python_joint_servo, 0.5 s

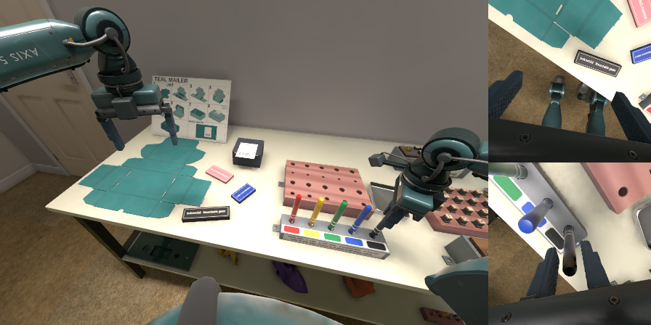R joints 48 100 -56 127 -90 80 167, 298 -415 124, 0 -1 -100, 67 -74 1, 28. L joints 108 30 -92 83 -75 99 -126, 506 139 281, 0 0 -100, 0 -100 0, 110. Torso joints 335. Base. Camera 113 -16 513, 76 -14 -64, -19 -98 0
right.servo_j([0.830, 1.748, -0.970, 2.214, -1.566, 1.396, 2.908])
right.gripper.move(0.028)
left.servo_j([1.885, 0.520, -1.599, 1.441, -1.316, 1.731, -2.204])
left.gripper.move(0.110)
torso.move(0.335)
base.move(0.000, 0.000, 0.000)

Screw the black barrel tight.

right.servo_j([0.873, 1.762, -0.895, 2.217, -1.493, 1.489, 2.902])
right.gripper.move(0.029)
